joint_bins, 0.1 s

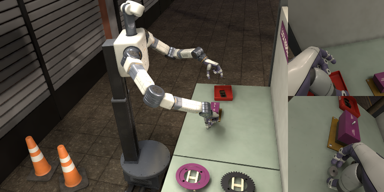R joints 61 58 -89 76 119 -41 -68, 543 -320 15, -1 0 -100, 43 90 0, 32, tips 15 23 125, 24 70 125, 6 71 125, -10 40 66, -21 39 59. L joints 40 30 -46 103 36 -53 57, 606 26 184, 10 -56 -82, -98 7 -17, 49, tips 15 -3 125, 15 -90 126, 6 -44 74, -10 -40 66, -22 -39 59. Torso joints 806. Base. Camera 462 -1702 1101, -19 84 -51, 98 15 -13

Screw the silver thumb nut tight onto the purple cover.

128 128 128 128 128 128 128 78 128 131 128 128 124 128 128 124 128 128 128 128 128 128 128 128 128 128 128 128 128 128 129 128 128 128 128 128 128 128 128 128 128 128 128 128 128 128 128 128 128 128
